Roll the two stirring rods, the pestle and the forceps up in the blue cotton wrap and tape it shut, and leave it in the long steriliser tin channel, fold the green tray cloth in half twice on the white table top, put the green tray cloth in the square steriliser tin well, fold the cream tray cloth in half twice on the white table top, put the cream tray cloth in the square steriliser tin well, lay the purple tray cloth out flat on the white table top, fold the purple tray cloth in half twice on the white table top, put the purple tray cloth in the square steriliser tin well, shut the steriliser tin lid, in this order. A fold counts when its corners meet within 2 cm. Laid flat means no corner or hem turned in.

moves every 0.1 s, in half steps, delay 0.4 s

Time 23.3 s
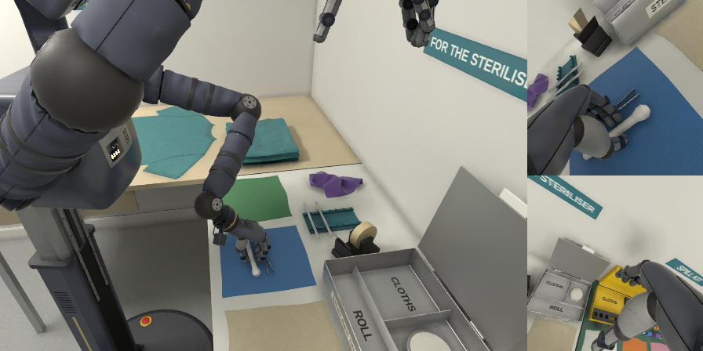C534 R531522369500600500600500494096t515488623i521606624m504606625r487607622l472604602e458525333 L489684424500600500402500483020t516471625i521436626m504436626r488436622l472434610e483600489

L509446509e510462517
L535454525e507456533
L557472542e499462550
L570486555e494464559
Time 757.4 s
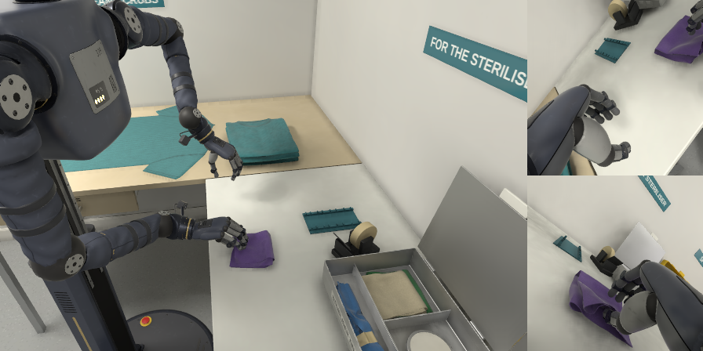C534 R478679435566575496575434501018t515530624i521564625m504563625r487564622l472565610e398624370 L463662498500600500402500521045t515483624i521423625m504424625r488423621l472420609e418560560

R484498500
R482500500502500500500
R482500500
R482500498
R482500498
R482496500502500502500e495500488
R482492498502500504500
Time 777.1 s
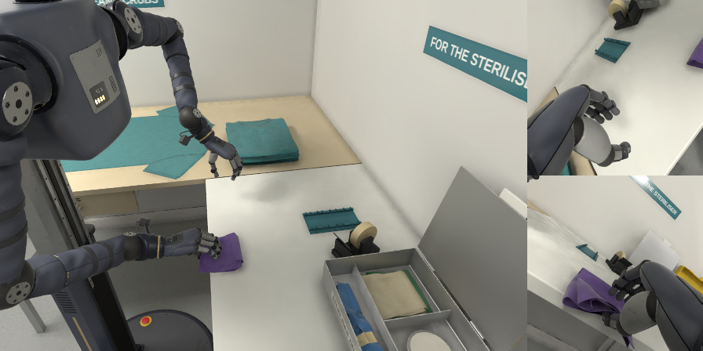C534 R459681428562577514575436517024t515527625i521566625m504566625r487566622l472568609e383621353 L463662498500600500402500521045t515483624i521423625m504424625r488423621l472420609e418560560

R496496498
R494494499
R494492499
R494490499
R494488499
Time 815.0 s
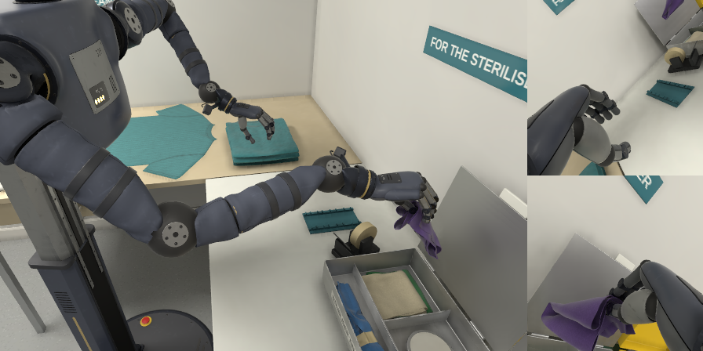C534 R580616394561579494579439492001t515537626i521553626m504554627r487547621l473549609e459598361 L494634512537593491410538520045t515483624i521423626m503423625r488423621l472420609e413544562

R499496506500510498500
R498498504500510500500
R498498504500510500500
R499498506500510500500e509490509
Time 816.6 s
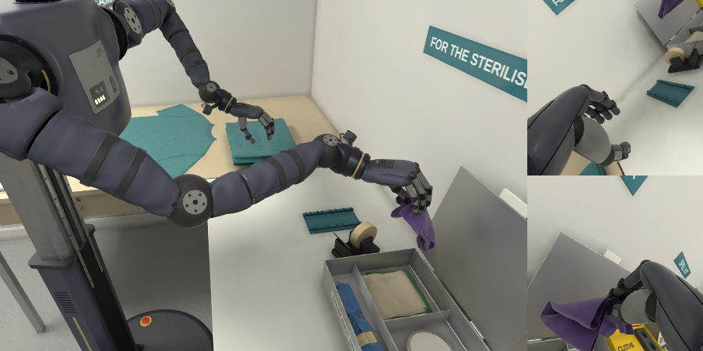C534 R579613398557579476572438469001t515537626i521553626m504554627r487547621l473549609e465592372 L494634512537593491410538520045t515483624i521423626m503423625r488423621l472420609e413544562

hold
hold
hold
hold
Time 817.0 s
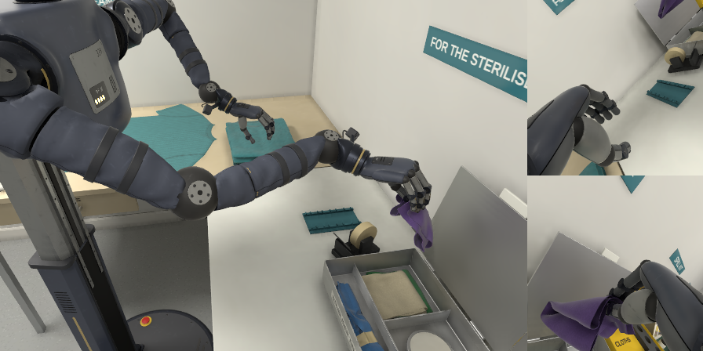C534 R578613398555579473571439465001t515537626i521553626m504554627r487547621l473549609e467589374 L494634512537593491410538520045t515483624i521423626m503423625r488423621l472420609e413544562

R500500500
R500506500 L500504500
R500516500e500516500 L500516500e500516500
R500530498e500532500 L500530500e498530500
R500540498e500540500 L500540500e500540500
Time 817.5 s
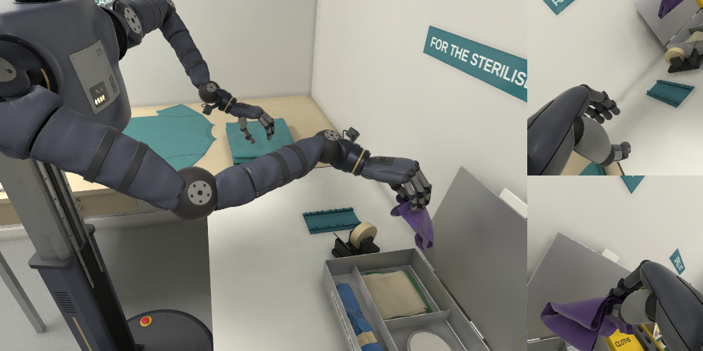C534 R579613398555579473571439465001t515537626i521553626m504554627r487547621l473549609e467589374 L494634512537593491410538520045t515483624i521423626m503423625r488423621l472420609e413544562

R500548500e500540502 L500548500e502546500
R500550500e500540502 L498550498e502548500
R500542500500500498500e500540502 L500542498e500542500
R500534500e500538500 L500534500e500536500
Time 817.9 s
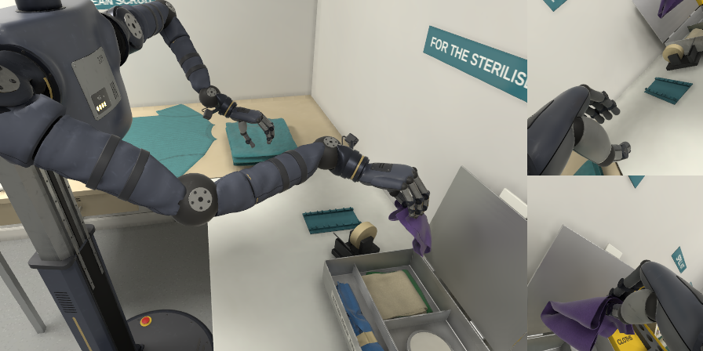C534 R578618398555579473571439465001t515537626i521553626m504554627r487547621l473549609e467593375 L494639512537593491410538520045t515483624i521423626m503423625r488423621l472420609e413548562

R498536500e500538500 L500536500e500536500
R498534500e500538500 L500536500e500536500
R500536500e500538500 L500536500e500538500
R500538498e502538500 L500538500e500538500
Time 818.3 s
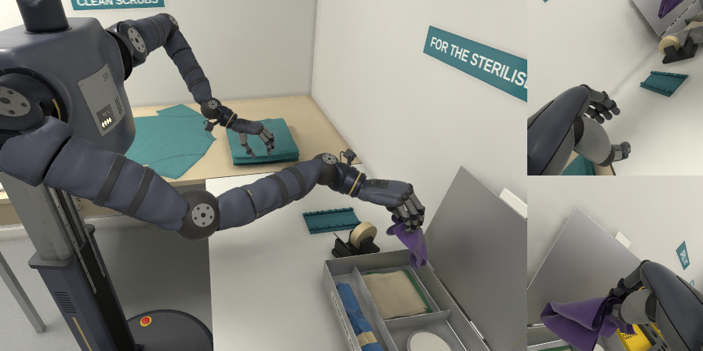C534 R579628398555579473571438465001t515537626i521553626m504554627r487547621l473549609e466602375 L494650512537593491410538520045t515483624i521423626m503423625r488423621l472420609e414557562

R500536500e502538500 L500538500e500538500
R500536500e502538500 L500536500e500538500
R500538500e500538500 L498538498e500538500
R500538498e500538500 L498538498e500538500
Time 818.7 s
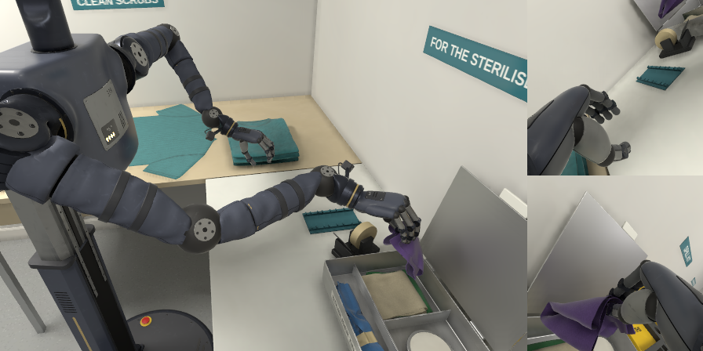C534 R579636398555579473571438465001t515537626i521553626m504554627r487547621l473549609e466610375 L494658512537593491410538520045t515483624i521423626m503423625r488423621l472420609e414566562

R500534498e500538500 L500534500e498536500
R500524500e502536498 L500524500e496528500
R500512500e502520498 L500510500
hold
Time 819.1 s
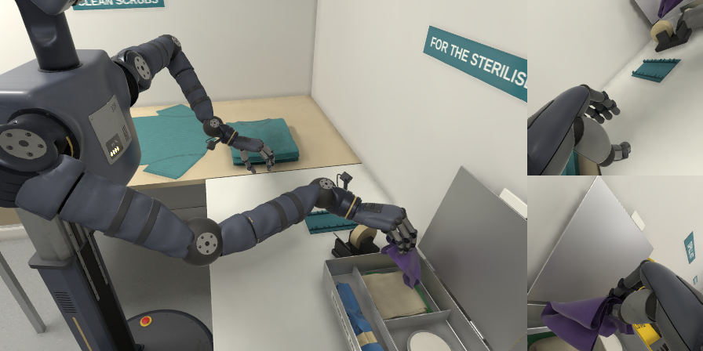C534 R579645398556579473571438465001t515537626i521553626m504554627r487547621l473549609e466619375 L494666512537593491410538520045t515483624i521423626m503423625r488423621l472420609e414574562

hold
hold
hold
hold
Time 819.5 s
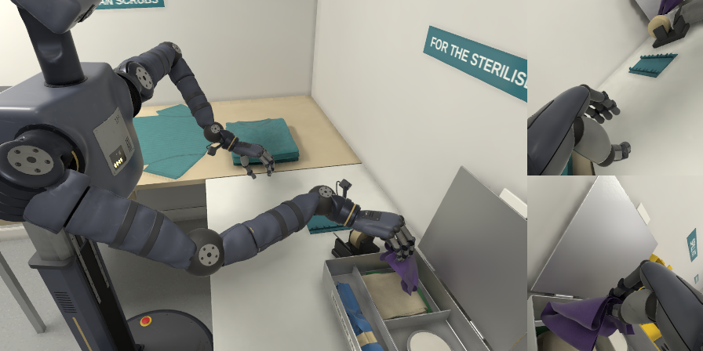C534 R579649398556579473571438465001t515537626i521553626m504554627r487547621l473549609e467626374 L494671512537593491410538520045t515483624i521423626m503423625r488423621l472420609e413580563

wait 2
R498508500
R498518500e502500498
R498524500e504498498
R498524498e502498498
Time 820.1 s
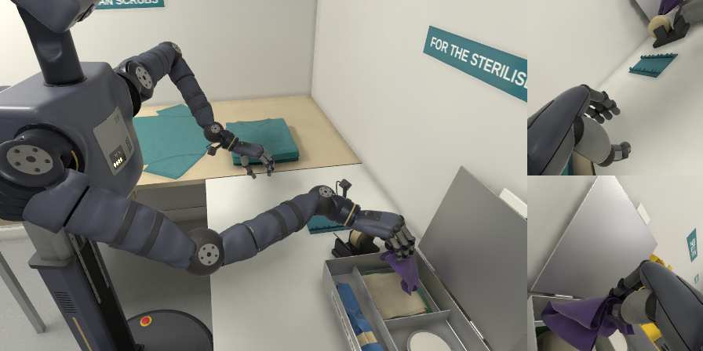C534 R579649398556579473571438466001t515537626i521553626m504554627r487547621l473549609e467625374 L494671512537593491410538520045t515483624i521423626m503423625r488423621l472420609e413580562

R494524501500500502500e502498498
R492522501e500502498
R490516503e500502496
R486516505e499504494
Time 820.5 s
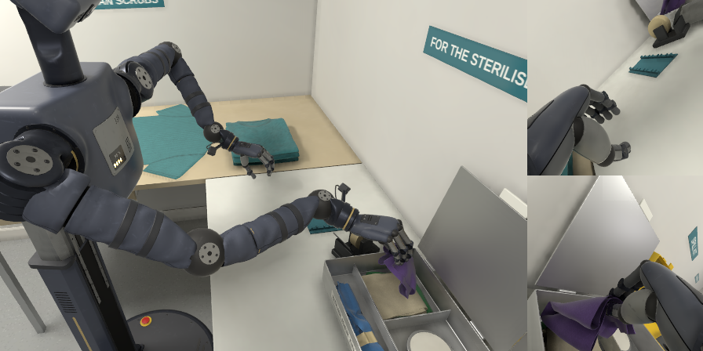C534 R578653399556579473571438466001t515537626i521553626m504554627r487547621l473549609e467625374 L494671512537593491410538520045t515483624i521423626m503423625r488423621l472420609e413580563

R487514507e497504494
R486514505e497506494
R486514505e499504494
R486516505e499502494
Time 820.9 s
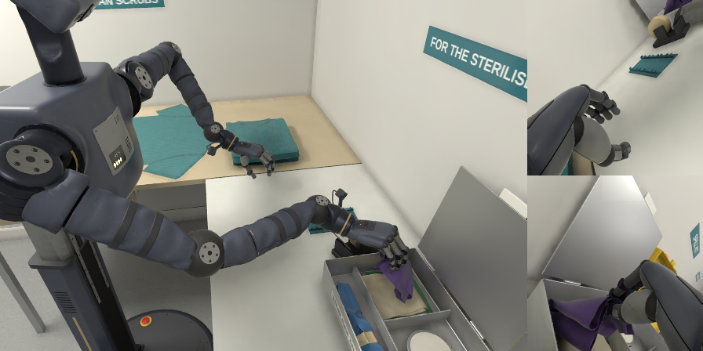C534 R577657399555579473571439465001t515537626i521553626m504553627r487547621l473549609e467625373 L494671512537593491410538520045t515483624i521423626m503423625r488423621l472420609e413580562

R488514503
R486514503
R486514503500498500500
R486514503
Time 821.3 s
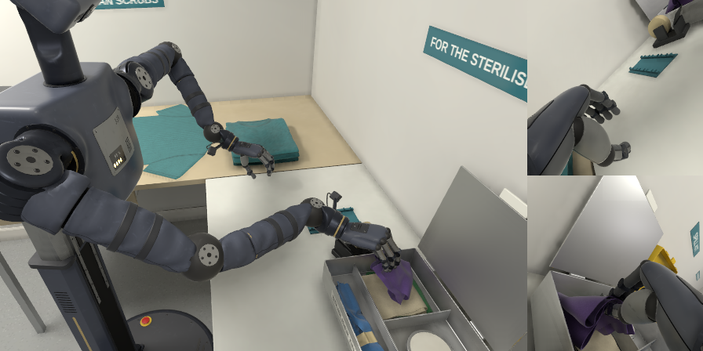C534 R574661401555579473571439466001t515537626i521553626m504553627r487547621l473549609e466626372 L494671512537593491410538520045t515483624i521423626m503423625r488423621l472420609e413580563

R486514503
R488512503
R494508501
hold
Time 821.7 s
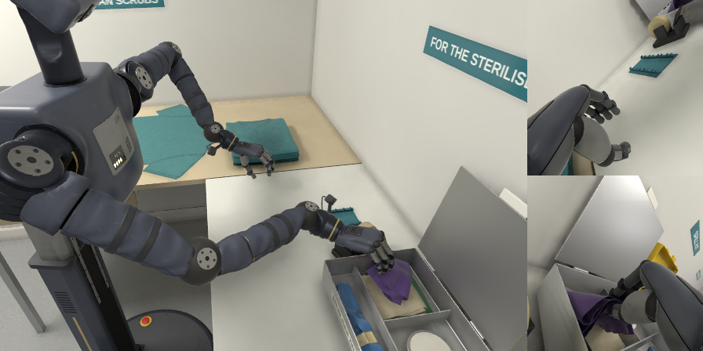C534 R571664401555579473571439466001t515537626i521553626m504553627r487547621l473549609e465628371 L494671512537593491410538520045t515483624i521423626m503423625r488423621l472420609e413580563

hold
hold
hold
hold
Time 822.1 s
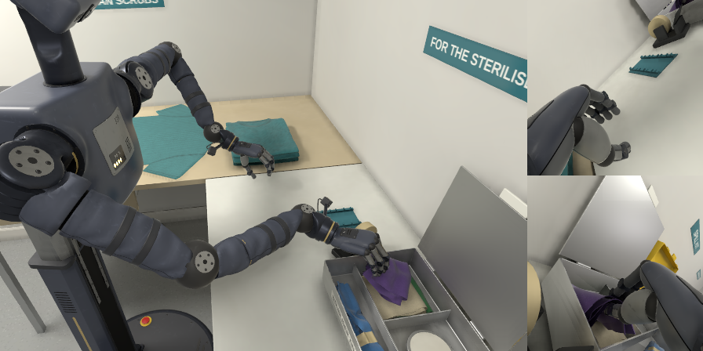C534 R569666402555579473571439466001t515537626i521553626m504553627r487547621l473549609e464630370 L494671512537593491410538520045t515483624i521423626m504423625r488423621l472420609e413580563

R500502498500496500500
R500504496500494500500
R501504494500494498500
R501504494500494498500
R499504494500492500500
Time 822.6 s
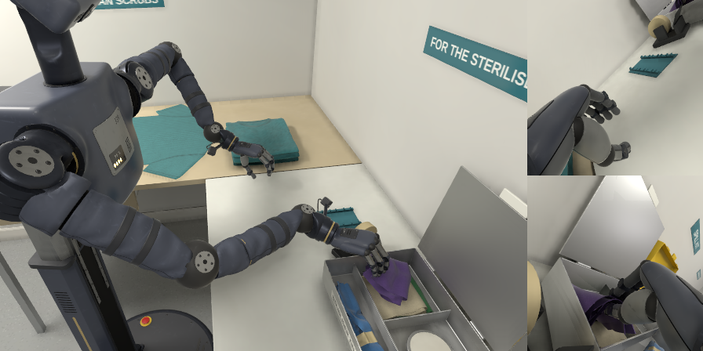C534 R569666402555579474572439466001t515537626i521553626m504553627r487547621l473549609e464630370 L494671512537593491410538520045t515483624i521423626m503423625r488423621l472420609e413580562

R499504494500492500500
R501504494500494498500
R502504496500494498500
R501504494500494500500
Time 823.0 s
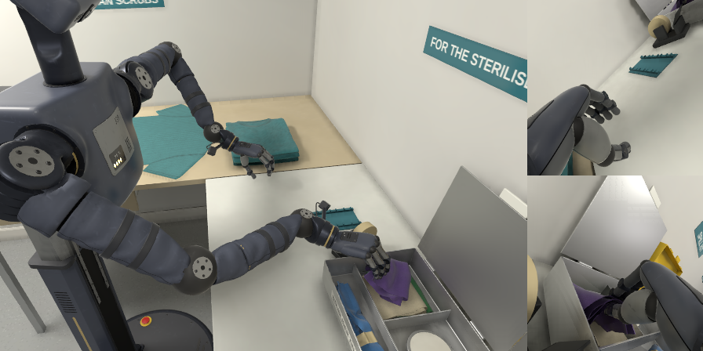C534 R569667401557579476573438470001t515537626i521553626m504554627r487547621l473549609e463631368 L494671512537593491410538520045t515483624i521423626m503423625r488423621l472420609e413580562

R501504494500494500500
R502504496500492498500
R501504494500492498500
R501502494500494500500
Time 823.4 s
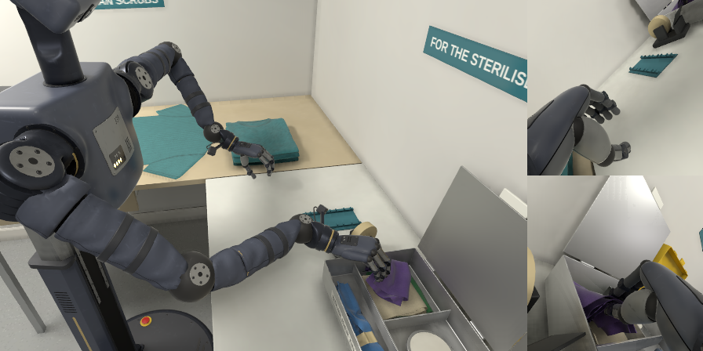C534 R569668400559578479574437474001t515537626i521553626m504554627r487547621l473549609e462631364 L494671512537593491410538520045t515483624i521423626m503423625r488423621l472420609e413580562

R501502494500494500500
R501502494500492500500
R501502494500492500500
R501502494500492500500
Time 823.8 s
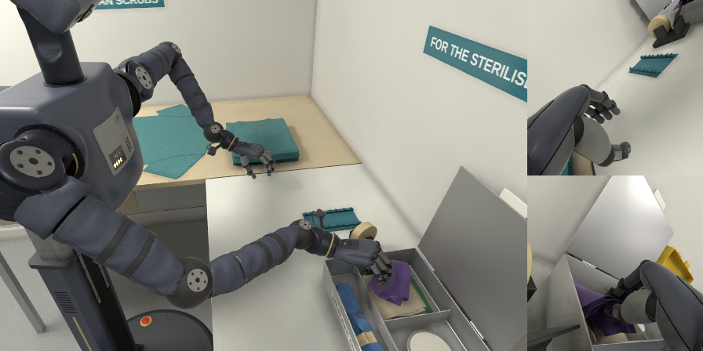C534 R570669399560578482574437478001t515537626i521553626m504554627r487547621l473549609e461632361 L494671512537593491410538520045t515483624i521423626m503423625r488423621l472420609e413580562

R501504494500494500500
R501504492500494498500
R501502494500492498500
R501502494502492500500
